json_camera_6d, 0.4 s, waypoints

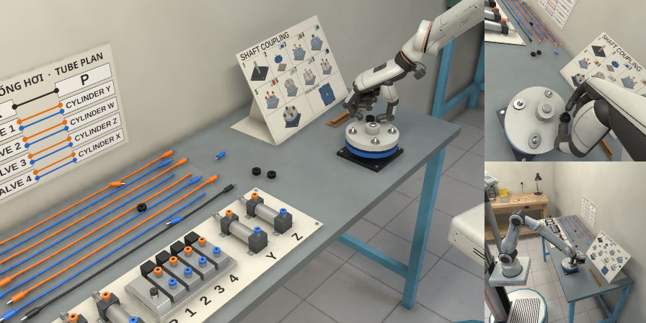R 377 -120 1583, 4 83 55, -96 -13 26, 18, tips 24 39 155, 24 95 156, 9 61 105, -14 57 93, -30 55 85. Base. Camera 880, -4 -83 -56
{"arm": {"position": [0.377, -0.120, 1.583], "rotation": [-0.286, 0.540, -0.791, -0.957, -0.125, 0.261], "gripper": 0.018, "thumb": [0.024, 0.039, 0.155], "index": [0.024, 0.095, 0.156], "middle": [0.009, 0.061, 0.105], "ring": [-0.014, 0.057, 0.093], "little": [-0.030, 0.055, 0.085]}, "base": [0.000, 0.000, 0.000]}

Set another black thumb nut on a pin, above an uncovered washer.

{"arm": {"position": [0.340, -0.140, 1.548], "rotation": [-0.420, 0.521, -0.743, -0.907, -0.207, 0.368], "gripper": 0.020, "thumb": [0.024, 0.037, 0.155], "index": [0.024, 0.096, 0.156], "middle": [0.008, 0.062, 0.105], "ring": [-0.014, 0.057, 0.093], "little": [-0.030, 0.055, 0.084]}, "base": [0.000, 0.000, 0.000]}
